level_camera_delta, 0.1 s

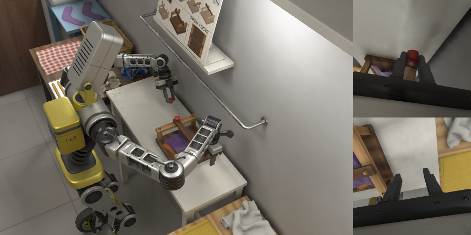R 156 1323 1094, 0 100 0, 47 0 -88, 46. L -12 1397 1553, 22 89 -39, 87 0 49, 25. Base. Camera 1485, 1 70 71, 100 -1 0

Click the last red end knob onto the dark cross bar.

R500500500 L509465471500500500475 B500500500
